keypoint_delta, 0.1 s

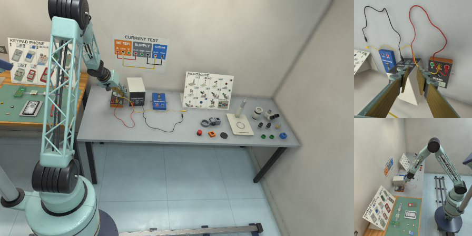R -216 1036 1272, 40 82 42, -91 39 11, 26. Base. Camera 1940, 12 69 72, 98 -17 0

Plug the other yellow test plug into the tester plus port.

R546504513503498500507506483 B500500500
